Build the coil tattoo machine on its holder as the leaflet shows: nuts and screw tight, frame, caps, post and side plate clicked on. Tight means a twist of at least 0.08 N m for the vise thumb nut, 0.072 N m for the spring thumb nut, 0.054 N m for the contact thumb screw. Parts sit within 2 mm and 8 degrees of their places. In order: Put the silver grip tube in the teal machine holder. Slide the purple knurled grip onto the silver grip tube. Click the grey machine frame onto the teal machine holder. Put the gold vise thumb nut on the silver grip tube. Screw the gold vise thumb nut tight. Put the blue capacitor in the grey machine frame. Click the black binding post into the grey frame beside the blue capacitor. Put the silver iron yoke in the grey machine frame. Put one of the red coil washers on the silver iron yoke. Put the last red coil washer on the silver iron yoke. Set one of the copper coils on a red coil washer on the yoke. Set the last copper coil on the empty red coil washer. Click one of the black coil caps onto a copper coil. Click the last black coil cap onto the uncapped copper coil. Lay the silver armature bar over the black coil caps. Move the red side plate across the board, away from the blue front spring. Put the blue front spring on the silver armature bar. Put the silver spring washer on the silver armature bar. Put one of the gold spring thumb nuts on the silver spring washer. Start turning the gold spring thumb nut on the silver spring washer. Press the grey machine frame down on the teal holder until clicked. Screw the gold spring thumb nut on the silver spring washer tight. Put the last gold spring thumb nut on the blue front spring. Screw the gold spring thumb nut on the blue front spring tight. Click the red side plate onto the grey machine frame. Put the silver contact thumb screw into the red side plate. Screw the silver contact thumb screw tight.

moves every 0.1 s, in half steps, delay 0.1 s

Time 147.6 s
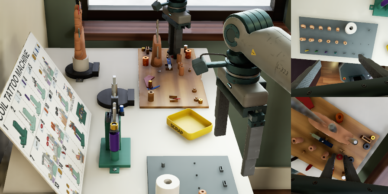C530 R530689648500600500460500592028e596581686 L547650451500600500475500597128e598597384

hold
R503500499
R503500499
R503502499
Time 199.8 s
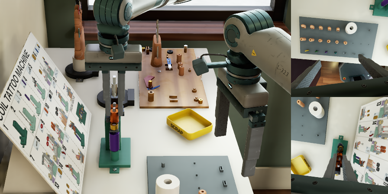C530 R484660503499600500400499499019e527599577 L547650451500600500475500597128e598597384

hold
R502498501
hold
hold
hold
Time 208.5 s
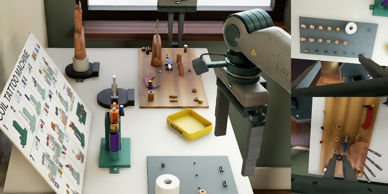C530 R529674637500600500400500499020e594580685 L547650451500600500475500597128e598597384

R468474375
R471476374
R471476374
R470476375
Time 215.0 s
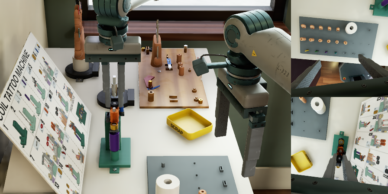C530 R483657509500600500400500498020e526597583 L547651451500600500475500597128e598597384

hold
hold
hold
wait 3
R501496503500500500510
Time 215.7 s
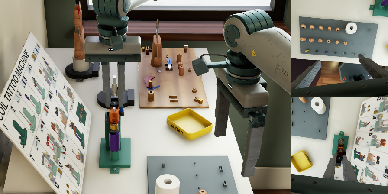C530 R483657509500600500400500498020e526597583 L547651451500600500475500597128e598597384

hold
hold
hold
R502494510
R502486528
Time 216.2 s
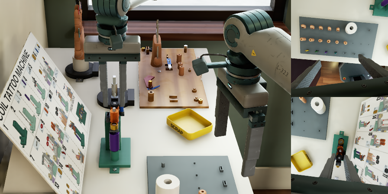C530 R483657509500600500400500498030e526596583 L547651451500600500475500597128e598597384

R502480547
R503480563
R503488570500502500500
R505496569500508500500
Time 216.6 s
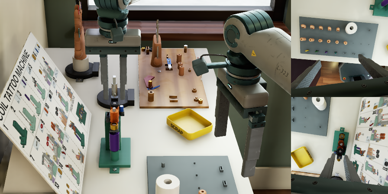C530 R483654516500600500400500498030e526596589 L547651451500600500475500597128e598597384

R509506575500514500500
R512512592500522500500
R514518612500526500500
R515520624500528500500e528510606
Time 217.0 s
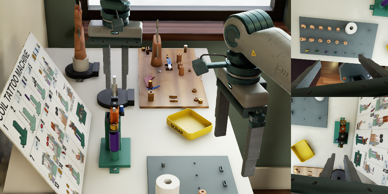C530 R484655529500600500400500506030e528597603 L547651451500600500475500597128e598597384

R516520627501528498500
R517520628501528498500
R517520625501528498500
R517520625500528500500
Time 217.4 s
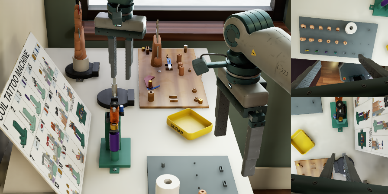C530 R486659551500600500403500523030e534599622 L547650451500600500475500597128e598597384

R517520625500528500500
R517520625500530500500
R517518625500530500500
R517520625501528498500
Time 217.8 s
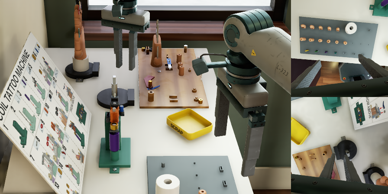C530 R489663574499600500408499540030e543600640 L547650451500600500475500597128e598597384

R517520625501528498500
R515520624500528500500e555486570
R517520625500528500500e555482566
R517518625500528500500
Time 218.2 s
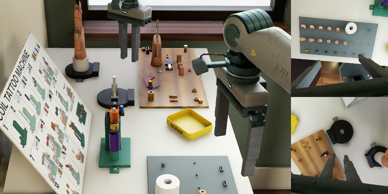C530 R491667596500600500417500556030e554599655 L547651451500600500475500597128e598597384

R517518625500528500500
R517518625500528500500
R515518620502530501500
R514516611502532501500
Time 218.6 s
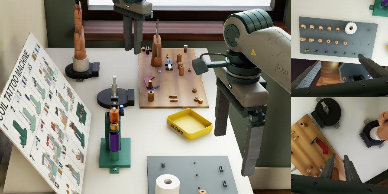C530 R494670619500600499428501569030e565596666 L547650451500600500475500597128e598597384

R518518603502532501506
R523518601500530500500
R536522603500526500500
R550526605500522500500
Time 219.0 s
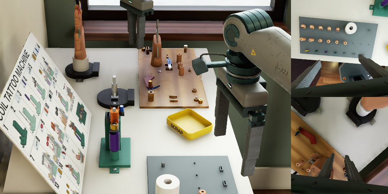C530 R496674638500600500443500582036e573593673 L547650451500600500475500597128e598597384

R560528599502522501500
R563528587502522501500
R555530566500520500500
R540536543500512500500
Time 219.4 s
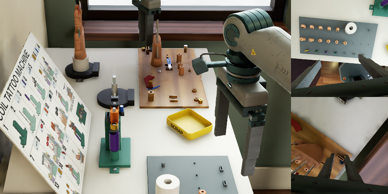C530 R506680656500600500455500589036e584588680 L547650451500600500475500597128e598597384

R520532523
R509518509
hold
hold
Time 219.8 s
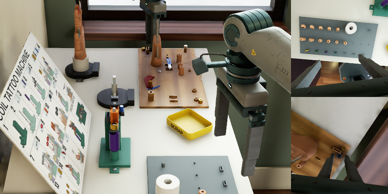C530 R510685662500600500460500592036e588587682 L547651451500600500475500597128e598597384

hold
hold
hold
R502496496
R503496495
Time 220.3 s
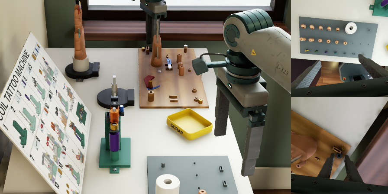C530 R511685662500600500460500592036e588587682 L547650451500600500475500597128e598597384

hold
hold
hold
R501504498
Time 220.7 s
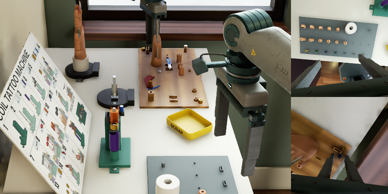C530 R511685662500600500460500592036e588587682 L547650451500600500475500597128e598597384

R500510500
R500516500
R500516500
R503514499
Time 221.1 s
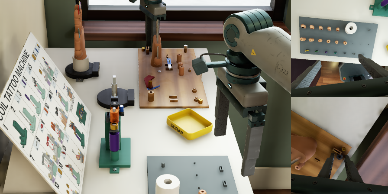C530 R510688662500600500460500592036e587588682 L547650451500600500475500597128e598597384

R503510499
hold
hold
hold
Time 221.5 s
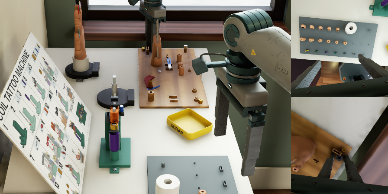C530 R510690662500600500460500592036e587589681 L547650451500600500475500597128e598597384

R503498499500500500465
hold
hold
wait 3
R501480498
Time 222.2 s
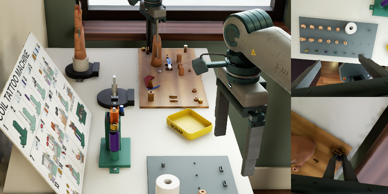C530 R510690662500600500460500592020e587589681 L547650451500600500475500597128e598597384

R501462498
R502448496
R501444494
R496444489
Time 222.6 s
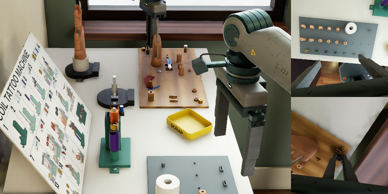C530 R510684662500600500460500592020e588587682 L547650451500600500475500597128e598597384

R491446481
R483452466500492500500
R473454445500486500500
R462460420500482500500e448516474
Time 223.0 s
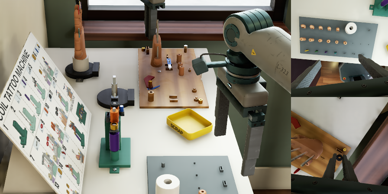C530 R508675658500600500458500591020e588585682 L547650451500600500475500597128e598597384

R457466403500480500500e437526464
R461470395500478500500e436526461
R470474395500474500500
R480476396500472500500
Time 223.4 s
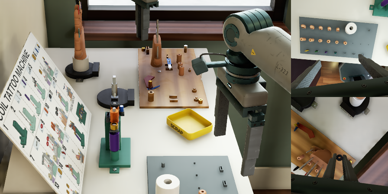C530 R500669641500600500446500584020e579589677 L547650451500600500475500597128e598597384

R485474391500470500500
R486472383500470500500
R485472376499472502500
R486472374500472500500
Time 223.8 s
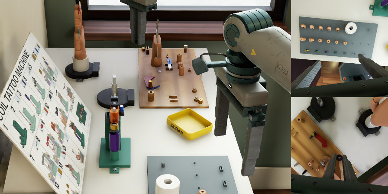C530 R497665621500600500432500573020e569593670 L547650451500600500475500597128e598597384

R487472372500472500500
R486472374500472500500
R484470373499472502500e429510425
R486470374499472502500e428506418
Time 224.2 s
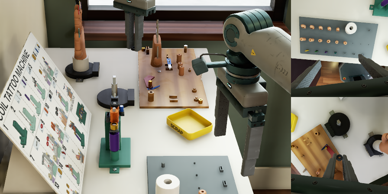C530 R494660599500600500420500560020e557597659 L547651451500600500475500597128e598597385

R487470372500472500500e432504415
R487472372500472500500e431504406
R486472374500472500500
R486472374500472500500
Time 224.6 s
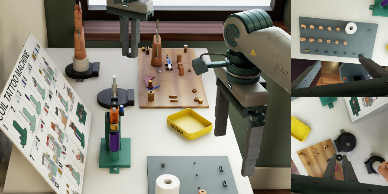C530 R491656576500600500411500546020e545598645 L547650451500600500475500597128e598597384

R486472374499472502500
R486472374499472502500
R486472374499472502500
R486472374500470500500
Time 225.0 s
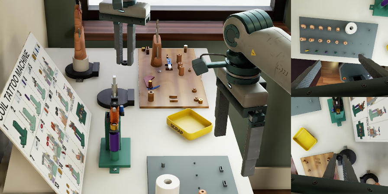C530 R488651554500600500404500529020e535597627 L547651451500600500475500597128e598597384

R484472373499470502500
R486472374499472502500
R487472377499472502500e472474381
R489478387499474502500e478476386
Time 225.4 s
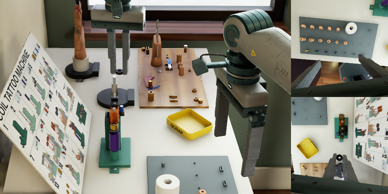C530 R485646531500600500401500512020e528595606 L547651451500600500475500597128e598597384

R489488397499476502500e487482397
R494514404499484502500e493496402
R497536408
R501544423
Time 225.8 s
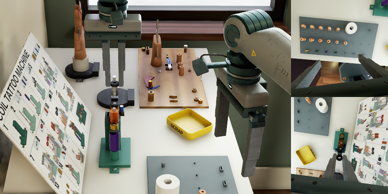C530 R483646512500600500400500499020e525591588 L547651451500600500475500597128e598597384

R501540445
R502522472
hold
R503500499
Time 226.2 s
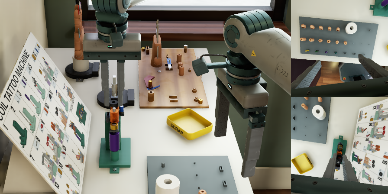C530 R483653503500600500400500498020e526594577 L547651451500600500475500597128e598597384

hold
hold
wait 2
R502498505
hold
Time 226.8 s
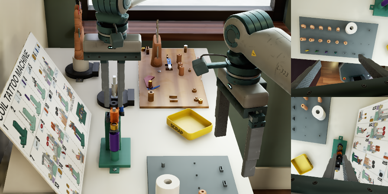C530 R483653502500600500400500498020e526594577 L547651451500600500475500597128e598597384

hold
R503498504
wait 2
R503500504
R503506504
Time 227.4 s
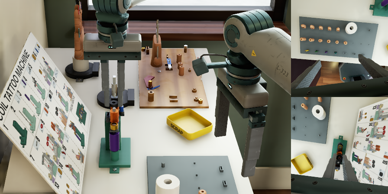C530 R483653503500600500400500498020e526594577 L547651451500600500475500597128e598597384

R503510504
R504512502
R502510501
R502508501
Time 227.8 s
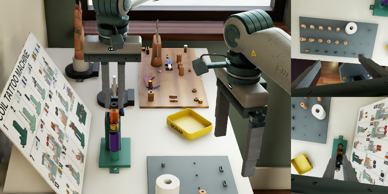C530 R484654503500600500400500498020e526595577 L547651451500600500475500597128e598597384

R502506501
R503506504
R503506504
R501506503
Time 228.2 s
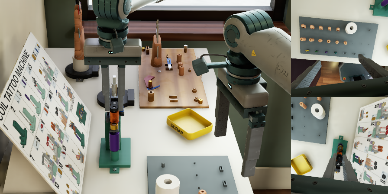C530 R484656503500600500400500498020e526596577 L547651451500600500475500597128e598597384

R501504503
hold
R501498503
hold
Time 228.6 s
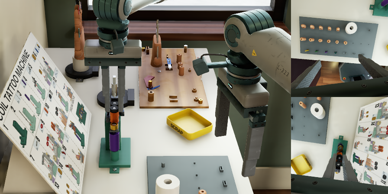C530 R484657503500600500400500498020e526597577 L547650451500600500475500597128e598597384

hold
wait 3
R504504502
R504508502
R504514502
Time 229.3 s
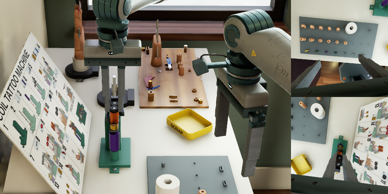C530 R483657503500600500400500498020e526597577 L547651451500600500475500597128e598597384

R503518504
R503518504501500498500
R501516503
R501512503
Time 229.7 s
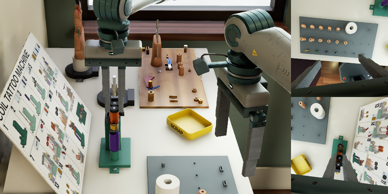C530 R484657503499600500400499498020e526597577 L547650451500600500475500597128e598597384

R501508503
R503502504
R503498504
hold
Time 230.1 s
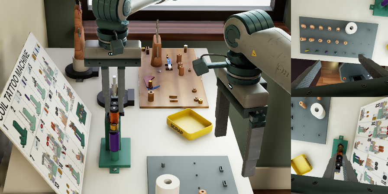C530 R484657503500600500400500498020e526597577 L547651451500600500475500597128e598597384

hold
hold
hold
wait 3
R501498503500500500510
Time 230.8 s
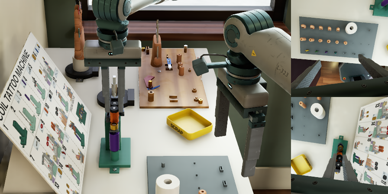C530 R484657503500600500400500498020e526597577 L547651451500600500475500597128e598597384

hold
hold
hold
R502486505
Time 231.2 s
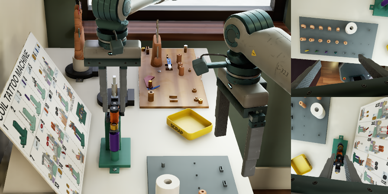C530 R483657503500600500400500498030e526597577 L547651451500600500475500597128e598597384

R502468514
R503460532
R502466552
R503478570
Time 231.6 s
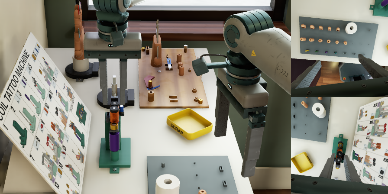C530 R483652506500600500400500498030e526595579 L547651451500600500475500597128e598597384

R505488575
R512496578
R520506580503500499500
R530514587504500500500
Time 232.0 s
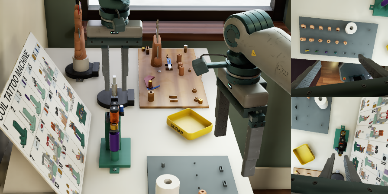C530 R484651519500600500400500498030e526595591 L547651451500600500475500597128e598597384

R543526597507500499500e516514587
R551534608507500499500
R556538612507500499500
R557538615507500499500
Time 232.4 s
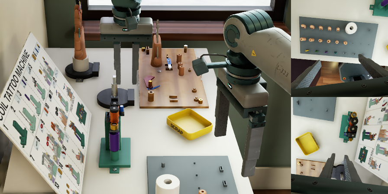C530 R491655537499600504400499498030e529598608 L547651451500600500475500597128e598597384

R557538615507500499500
R557538615507500499491
R557538613507500499500
R557538613508500497500
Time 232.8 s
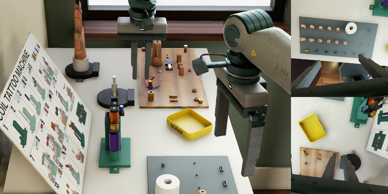C530 R501662557499600508400499498021e536601627 L547651451500600500475500597128e598597384

R557538613508500497500
R557538613507500499500
R557538613507502499500
R557538613507500499500
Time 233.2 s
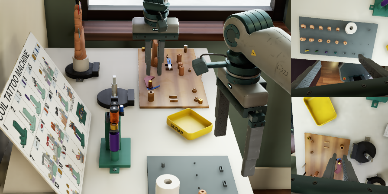C530 R511670577499599512400500498021e546603644 L547651451500600500475500597128e598597384

R557538613507500499500
R555536614507500499500
R552534615507500499500
R542526617506500501500
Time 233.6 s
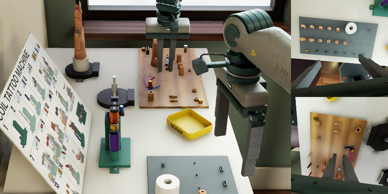C530 R520677598500599516400500498021e559601660 L547650451500600500475500597128e598597384

R529516617
R515510604
R506508580
R503508550
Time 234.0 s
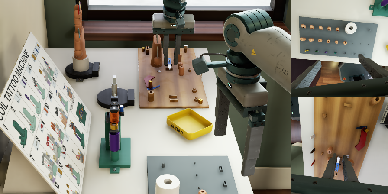C530 R525680618499598518400500498021e573596672 L547650451500600500475500597128e598597384

hold
hold
hold
hold
hold
